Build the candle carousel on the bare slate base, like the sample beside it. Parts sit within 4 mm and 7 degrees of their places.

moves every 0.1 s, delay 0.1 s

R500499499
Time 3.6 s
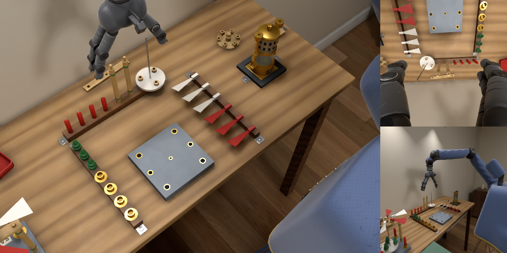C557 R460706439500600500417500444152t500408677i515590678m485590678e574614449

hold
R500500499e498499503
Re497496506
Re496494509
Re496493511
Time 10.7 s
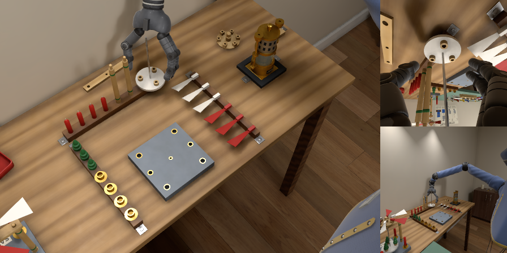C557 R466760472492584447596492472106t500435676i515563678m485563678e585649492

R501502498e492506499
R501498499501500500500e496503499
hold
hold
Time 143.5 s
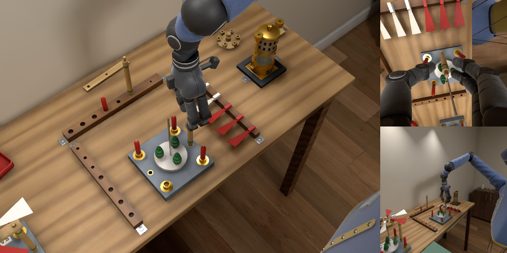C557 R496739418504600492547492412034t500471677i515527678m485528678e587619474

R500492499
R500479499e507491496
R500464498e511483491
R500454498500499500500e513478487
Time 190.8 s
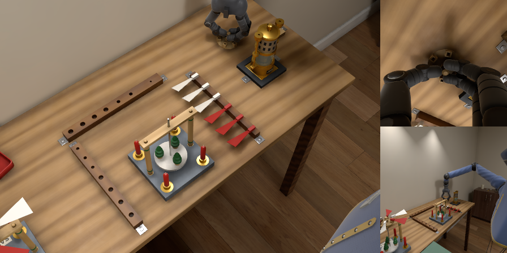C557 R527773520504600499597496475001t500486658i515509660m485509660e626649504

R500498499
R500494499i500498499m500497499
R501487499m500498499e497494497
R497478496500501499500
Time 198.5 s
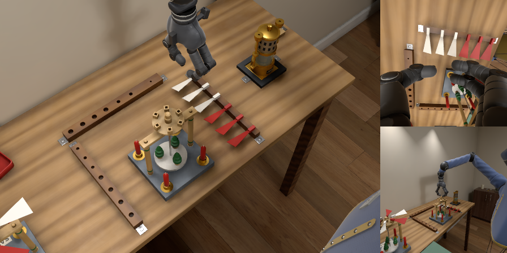C557 R495739456505600496570493429027t500475658i515524660m485524660e596620479

R509538532500503499500e502523518
R509539532500503499500e500523516
R508539530500503499500e498527517
R506537521500503499500e499538522
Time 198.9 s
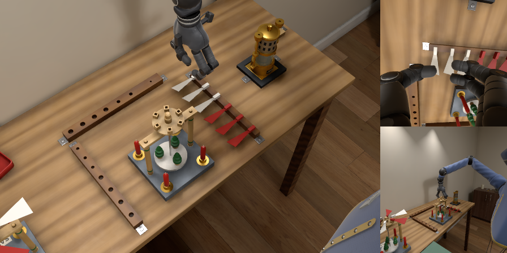C557 R499756470507600495567492426027t500475658i515524660m485524660e597629486

R503533511e497538520
R501524503500501500500e496524511
R500509499
hold
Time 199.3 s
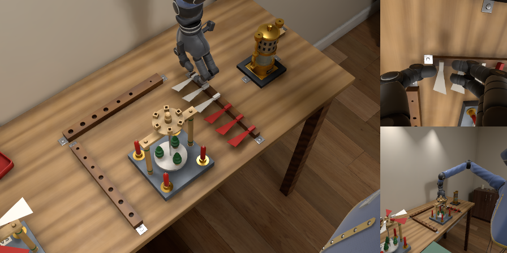C557 R500769475508599494565490425027t500475658i515524660m485524660e596642493

hold
hold
R500504499501500500500t500504500i500495500m500495500
R500508499
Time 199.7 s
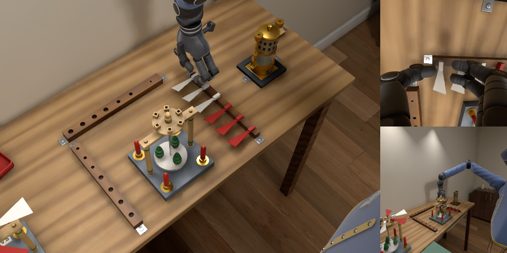C557 R500769475508600494565491425026t500475658i515524660m485524660e596642493

R500506499t500504500i500495500m500495500
Rt500503500i500495500m500495500
R500499498t500503500i500495500m500495500
Rt500503500i500495500m500495500
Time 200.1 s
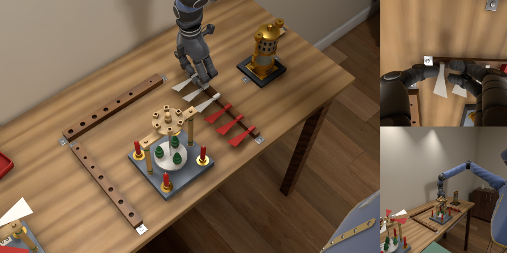C557 R500771475508600495565491424016t500480659i515518660m485518660e595643494

Rt500504500i500495500m500495500
Rt500504500i500495500m500495500
Rt500501500i500495500m500495500
Rt500498500i500495500m500495500
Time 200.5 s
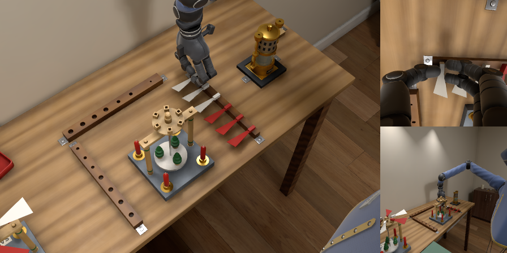C557 R500771475508600495565491424006t500483659i515512660m485512660e595643494

Rt500500499i500499500m500499500
Rt500504498i500499499m500499499
hold
R500499499i500499499m500498499
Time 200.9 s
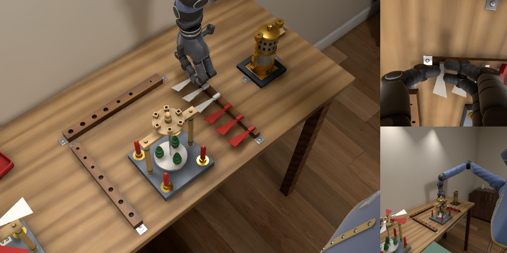C557 R500771475508600495565491425004t500483658i515509660m485510660e595643494

Rt500504498i500498499m500496498
hold
Rt500505498i500497499m500495498
R500496499
R500492499t500506497i500496498m500495497
R500490498t500507497i500495497m500495498
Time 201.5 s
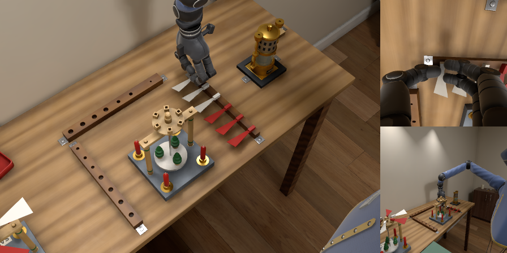C557 R500771475508600495565491425003t500484659i515509660m485509660e595643494

R501489498i500494497
R501487498t500508496m500495497
R500485499i500493496m500494497
R500489499t500509495
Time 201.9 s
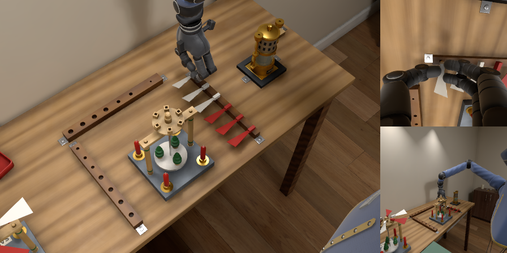C557 R500766475508600495565491425003t500484659i515509660m485509660e596641493

hold
hold
Ri500492496m500493497
hold
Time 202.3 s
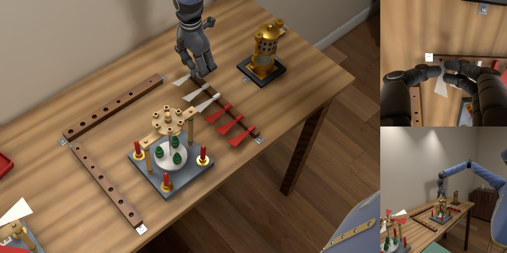C557 R500764475508600495565491425003t500484659i515509660m485509660e597640493

hold
R499487495500509500500i500494497m500495497
R497475490500519500500t500507496i500495498m500496498
R494467478500527500500i500496498e502493497
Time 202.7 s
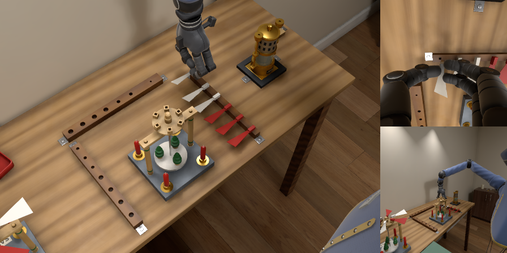C557 R500761474507600494558491419002t500484660i515509660m485509660e597640493

R490466466500532499500t500506497m500497499e498492495
R487465460500535499500t500505497i500497498e495494495
R487467459500535499500e495487491
R488467459500535500500m500498498e496481487
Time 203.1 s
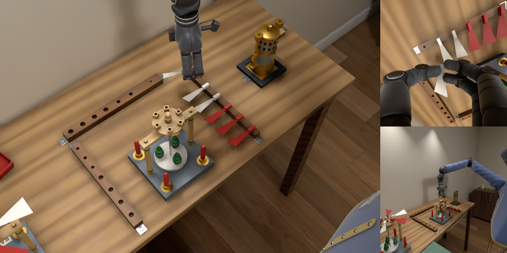C557 R495747460504600492514491401002t500484660i515509660m485509661e598636491

R489466459499535500500e496485489
R488466459499536500500t500504497e494492493
R488467459499536500500m500498499e493486488
R488467459499535500500e494479482
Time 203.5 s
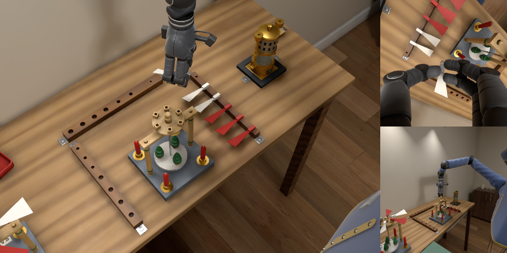C557 R490733443498600491462491408003t500484659i515509660m485509660e596628485

R488466459499535500500e492482483
R488466459500536500500e489489487
R488468459500536500500e487489485
R489473462499535500500e490480478
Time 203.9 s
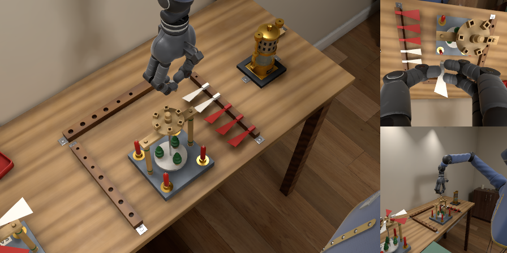C557 R485719426493600493421491440003t500484659i515509660m485509660e592620478

R491481467500533500500e490482480
R495499478500525500500e490497493
R498516490500516500500e491510505
R499515498e496511508
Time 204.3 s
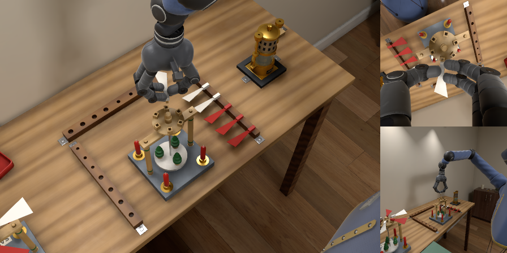C557 R482715414491600496403490478003t500484659i515509660m485509660e587613470

R500505499499502501500e499506505
hold
hold
hold
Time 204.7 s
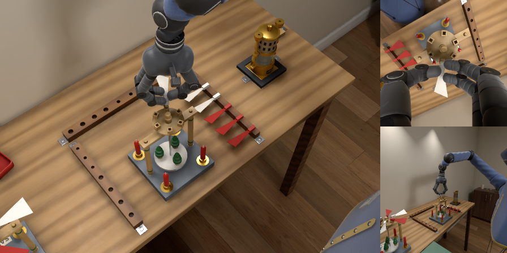C557 R482718414490599496402489482003t500484659i515509660m485509660e586616471

hold
R500500500
hold
hold
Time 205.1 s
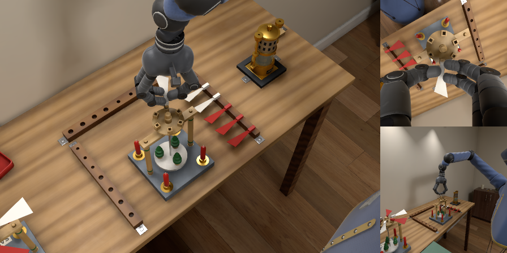C557 R482718415490599496402489482003t500484659i515509660m485509660e586616471

hold
R499499498503501497500e491492487
R498499498505503494500e485484476
Re490485480
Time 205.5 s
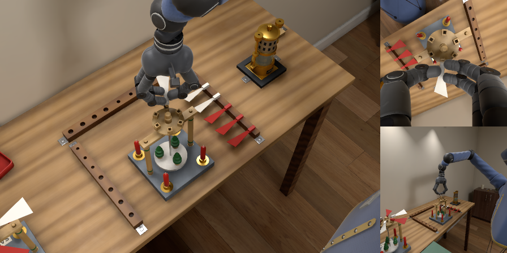C557 R482718415493600498402492482003t500484659i515509660m485509660e585615469

R499499498e499491490
Re501496497
hold
hold
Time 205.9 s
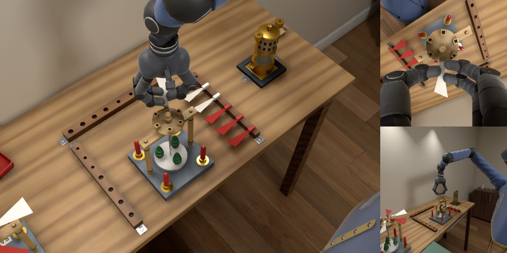C557 R481718415495600500401495484003t500484659i515509660m485509660e583609463

hold
hold
hold
hold
R501498498
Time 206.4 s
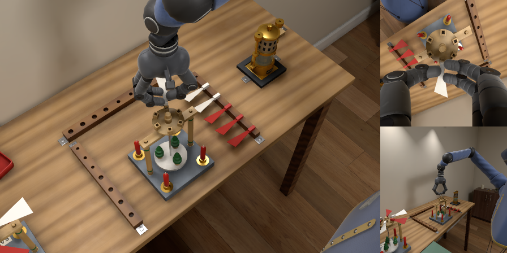C557 R481718414495600500401495484003t500484659i515509660m485509660e583609463

hold
hold
hold
R500501499
R500503499
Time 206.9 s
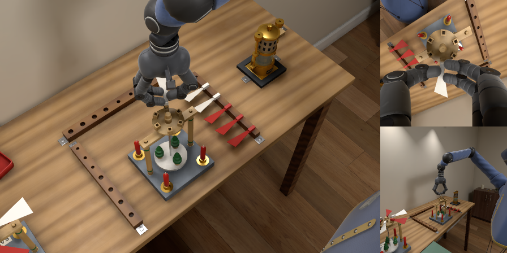C557 R481718414495600500401495484003t500484659i515509660m485509660e583609463

R500503499
R500503499
R500504498
R500505498
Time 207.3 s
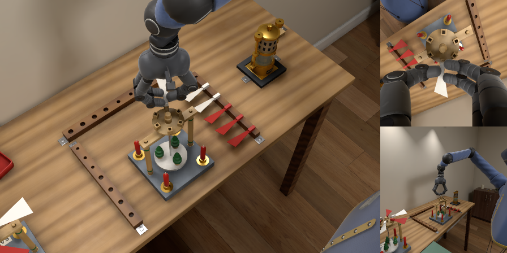C557 R481720415495600500401495484003t500484659i515509660m485509660e583610464

R500505498
R500504499m500499500
R500502499
hold
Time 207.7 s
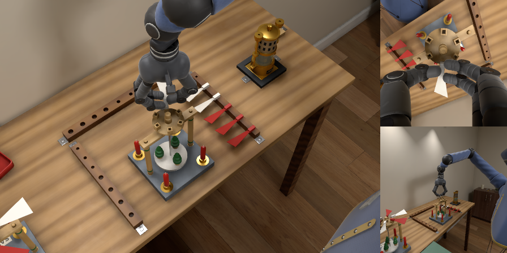C557 R481722415495600500401495484003t500484659i515509660m485509660e582612465

hold
hold
hold
hold
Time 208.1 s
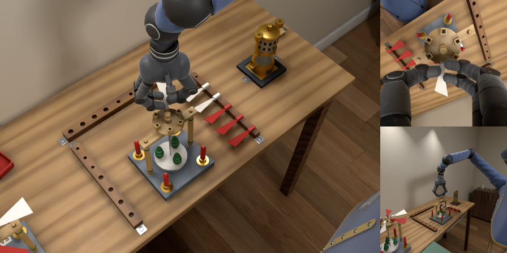C557 R481723415495600500401495484003t500484659i515510660m485510661e582612465

hold
Rt500503498i500497498
Rt500501500i500499500m500499500
Rt500499500i500501500m500501500
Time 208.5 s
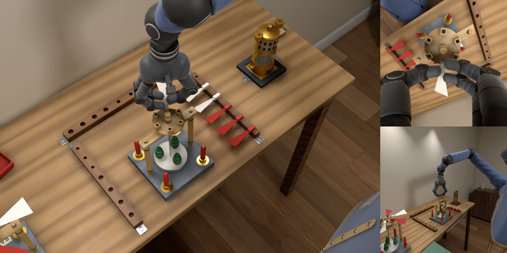C557 R481723415495600500401495484003t500484659i515510660m485510661e582612465

Rt500498500i500502500m500503500
Rt500496500i500504500m500504500
Rt500491500i500511500m500512500
Rt500492500i500512500m500512500
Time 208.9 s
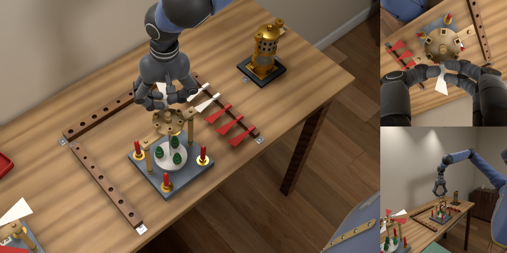C557 R481723415495600500401495484006t500483659i515511660m485512661e582612465

Ri500510500m500510499
hold
hold
hold
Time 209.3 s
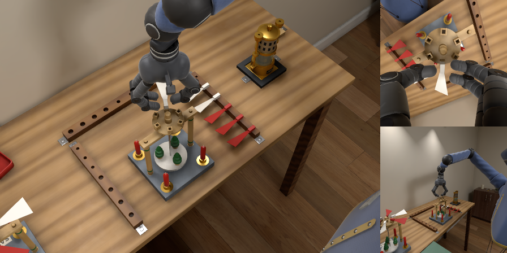C557 R481723415495600500401495484026t500475659i515523660m485524660e582612465

hold
R501497498500499500500
R501485499500496500500
R502473503500491500500e512487493
R508469518500481500500e523484496
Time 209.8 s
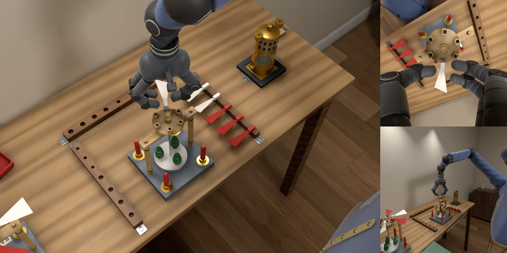C557 R481719415495600500402495480027t500474659i515524660m485524660e583611464

R515472533500472499500e531486502
R520482542500467499500e533491508
R522493541500466499500e530494509
R524503535500465499500e526497509
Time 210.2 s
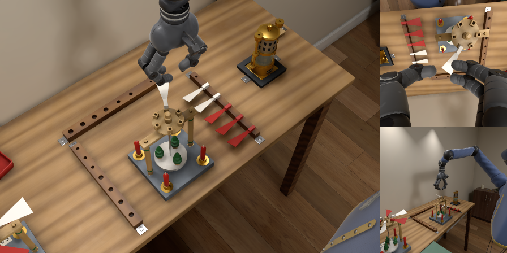C557 R488709430496600498419496442027t500474659i515524660m485524660e595604465

R525511529500465499500e523500509
R526520523501465499500e520503510
R528529517501465499500e516506511
R529537512501466499500e513509513
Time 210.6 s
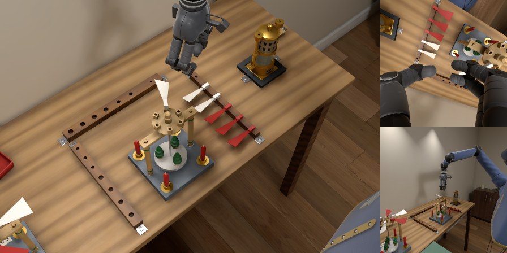C557 R499716442499600497459496409027t500474659i515524660m485524660e606604469

R529542508501466500500e510513517
R528545503500467500500e506526527
R526547500500469499500e503530527
R526549500501470499500e502534528
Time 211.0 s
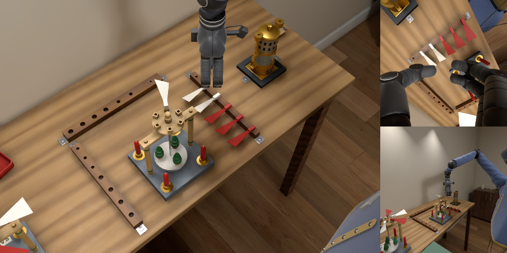C557 R511735446501600497507497400027t500474659i515524660m485524660e611610477

R526547500501470500500e503535528
R526547499501471500500
R523547499500472500500e500533523
R515541499500478500500e496537522
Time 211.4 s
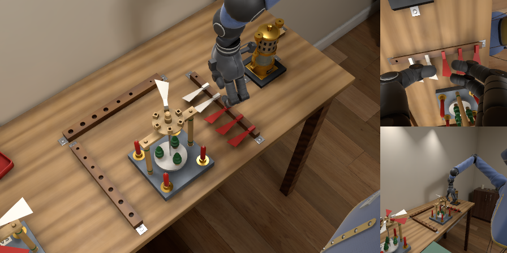C557 R522756447503600499549498413027t500474659i515524660m485524660e612623487

R507533499500485500500e494531517
R502518498501492500500
hold
R500498498
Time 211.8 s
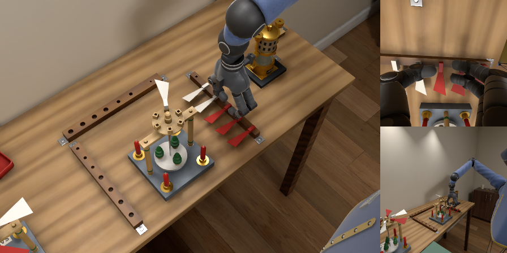C557 R525768447503600500566498425027t500474659i515524660m485524660e609634493

hold
hold
hold
hold
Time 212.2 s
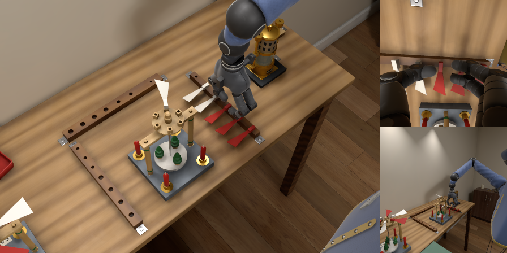C557 R525768447503600500566498424027t500474659i515524660m485524660e609634493

R499499499
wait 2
R500498499
hold
R500501499t500508500i500495500m500495500
R498506499500500501500
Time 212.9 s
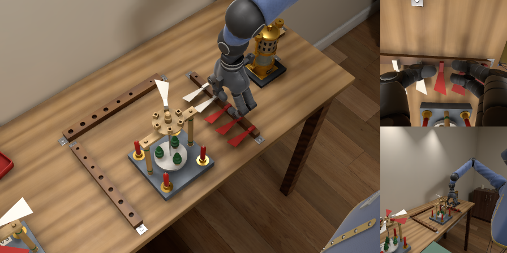C557 R525768447503600500565498424027t500474659i515524660m485524660e609634493

R498507499i500495500m500495500
R499504499t500503499i500495500m500495500
R500501499t500502499i500495500m500495500
Rt500502500i500495500m500495500
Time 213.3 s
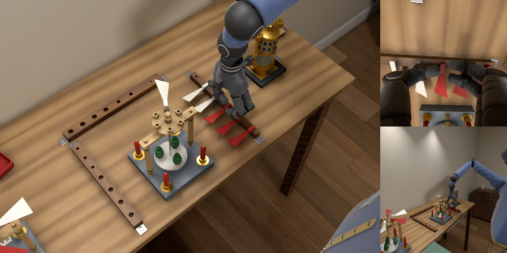C557 R524771447502600500565499424014t500482659i515518660m485519660e608636494

R500499498t500503500i500495500m500495500
Rt500503500i500495500m500495500
Rt500504500i500495500m500495500
Rt500499500i500495500m500495500
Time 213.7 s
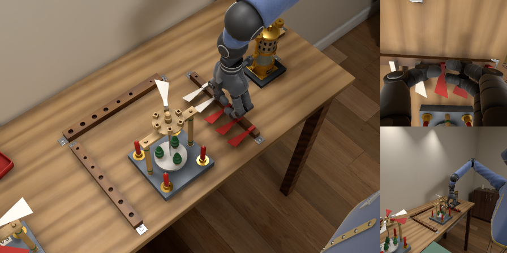C557 R524771447502600500565499424005t500485659i515512660m485513660e608636494

Rt500501499i500499499m500499499
Rt500505496i500497497m500497497
Rt500509494i500496496m500495496
Ri500495497
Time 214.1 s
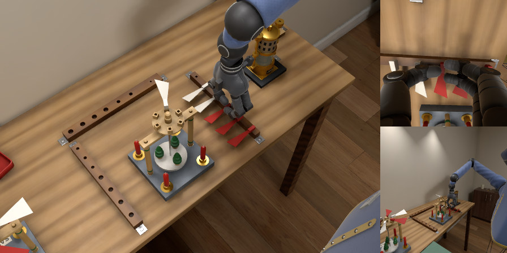C557 R524771447502600500565499424004t500484659i515510660m485511660e608636494

Rt500509495i500494497m500493497
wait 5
R501499498
hold
hold
R500495498
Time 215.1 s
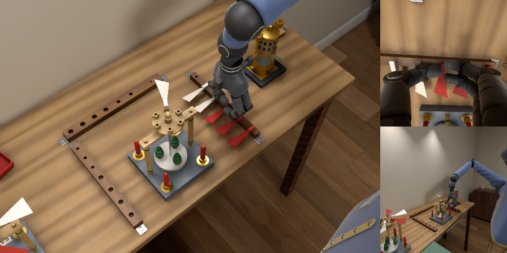C557 R524771447502600500566499424003t500485659i515510660m485511660e608636494

R500492498
R500490498
R501489498t500509495i500493496
R501487499
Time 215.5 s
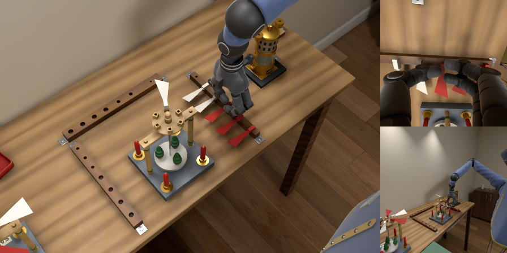C557 R524768447502600500565499424003t500485659i515510660m485510660e609635494

R500486499
R500490499
hold
hold
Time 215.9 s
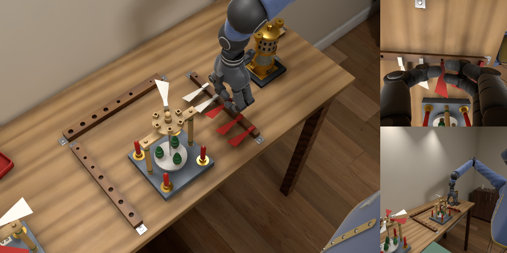C557 R524764447502600500565499424003t500485659i515510660m485510660e611633493

hold
R498485497500504500500t500508496i500494497m500495497e504493497
R495471495500508500500t500506497i500495498m500496498e506486493
R489459490501511500500i500496498e503481490
R484454485501513500500t500505497m500497499e497479486
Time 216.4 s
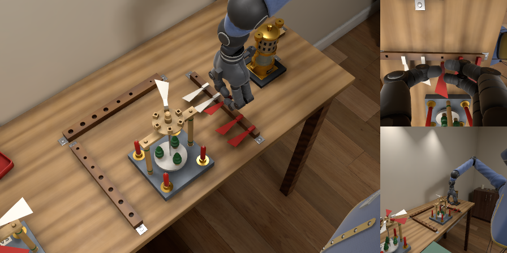C557 R523758446502600500561499421003t500485659i515510660m485510660e612629491

R480451484501515500500t500504497i500497498e494477483
R479452483501515500500e494478483
R479452483501515500500i500497499m500498499e493478482
R480452483501515500500e492478480
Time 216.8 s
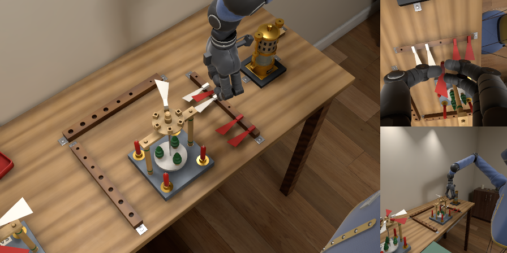C557 R516739440501600501543500410003t500485659i515510660m485510660e610619484

R478452482501515501500e490478479
R477454481501516500500t500503498e487477476
R474456479501516500500e485469465
R471461476502517500500e482471463
